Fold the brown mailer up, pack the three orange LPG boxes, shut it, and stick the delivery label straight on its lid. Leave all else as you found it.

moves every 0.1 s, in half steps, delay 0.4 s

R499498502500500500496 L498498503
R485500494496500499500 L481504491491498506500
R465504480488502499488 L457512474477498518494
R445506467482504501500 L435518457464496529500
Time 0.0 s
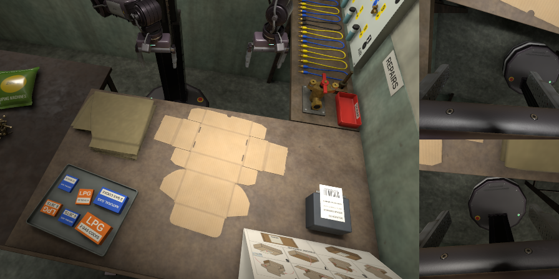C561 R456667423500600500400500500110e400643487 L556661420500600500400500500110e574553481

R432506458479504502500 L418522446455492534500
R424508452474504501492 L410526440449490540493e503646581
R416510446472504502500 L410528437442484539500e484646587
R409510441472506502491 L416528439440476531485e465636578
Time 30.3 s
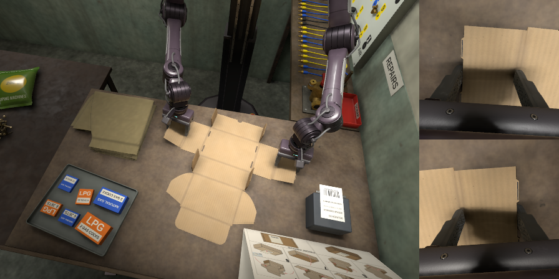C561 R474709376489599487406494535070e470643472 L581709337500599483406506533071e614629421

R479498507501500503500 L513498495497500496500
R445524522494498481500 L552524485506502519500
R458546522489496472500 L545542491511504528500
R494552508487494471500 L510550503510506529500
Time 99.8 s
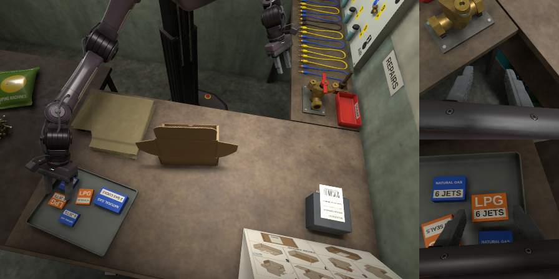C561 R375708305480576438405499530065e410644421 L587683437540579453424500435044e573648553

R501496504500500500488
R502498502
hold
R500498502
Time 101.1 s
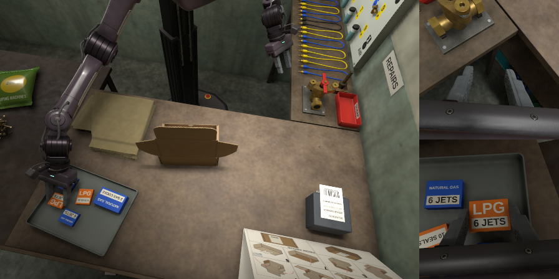C561 R374708303480576438405500530055e411641418 L587680437540579453424500435044e573647553

R500472502e503466494 L501474504e508464499
hold
hold
R501498504 L500500502
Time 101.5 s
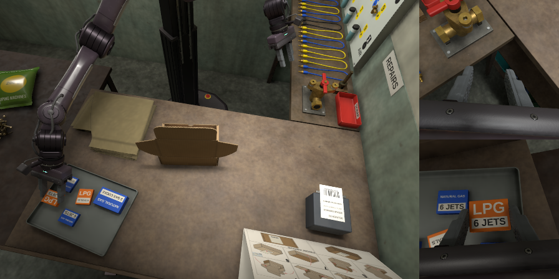C561 R374698303480575438405500530055e411632419 L586670437540579453424500435044e572638553

hold
hold
R500468502
R505440505
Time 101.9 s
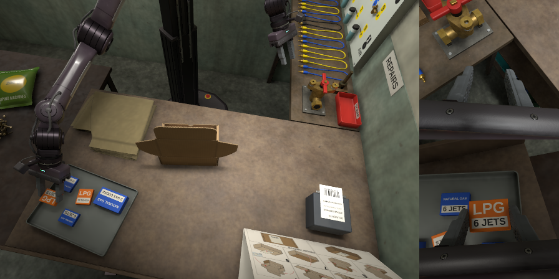C561 R374698302480576438405499530055e411630418 L587670437540579453424500435044e573636553

R521428519500498500500
R543432537
R568456558500496500500
R588486571498494500500
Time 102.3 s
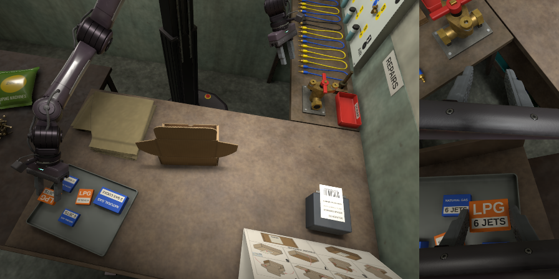C561 R374692303480575438405500530055e410630421 L587670437540579453424500435044e573635553

R597502576498492498500
R597502576500492498500
R597504576500492500500
R597504578500492500500e512506579
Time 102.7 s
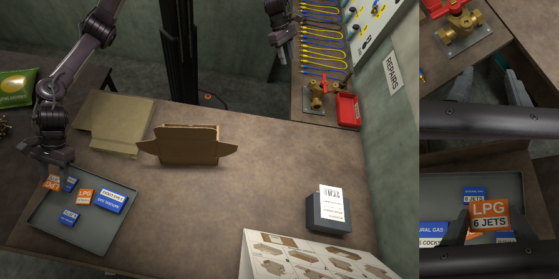C561 R388683314482575437404499527055e411637436 L587670438540579453424500435044e573636553

R597504578500492500500e508498576
R597502576500492498500e507492572
R597502574500494498500e503486566
R598502572500494500500e495480555
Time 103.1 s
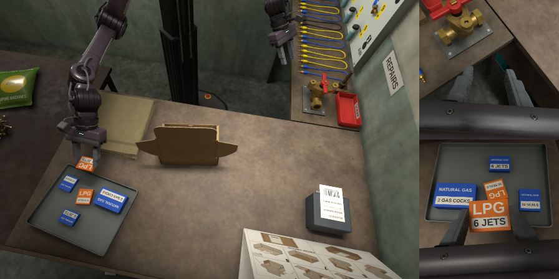C561 R412684333486575436402499521055e415641455 L587670437540579453424500435044e573636553

R605504559500492500500e486480534
R611504544500490500500e478484503
R617504527500492500500e475496467
R618504511500492500500e481508432
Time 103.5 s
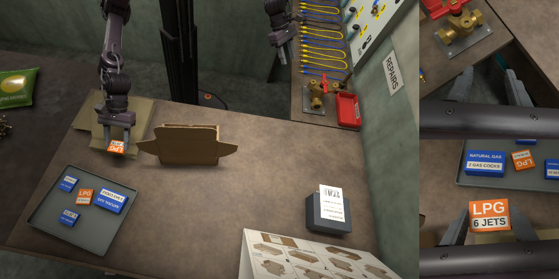C561 R434684348490575435401500516055e415638470 L587670438540579453424500435044e573635553

R619504496500492498500e494516408
R618504489500492498500e512520395
R616502489500492500500e529522395
R608502490500492500500e542520404
